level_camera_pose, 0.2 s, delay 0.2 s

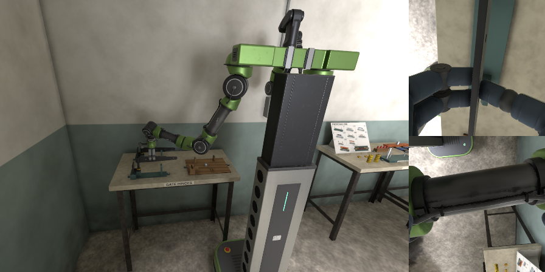R 552 39 1244, 0 100 0, -18 0 98, 126, tips 0 -75 146, 12 74 147, -12 74 147. L -322 622 1157, 4 99 -17, -19 17 97, 0, tips 0 8 128, 12 -8 130, -12 -8 130. Base. Camera 1584, 2 35 94, 100 -5 0
R638510561500600500482500598126t500500500i500500500m500500500 L419656539504599483481517597000t500500500i500500500m500500500 B500500500

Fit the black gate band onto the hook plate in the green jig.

L419659539504599483481517597001t500485489i500514491m500514491
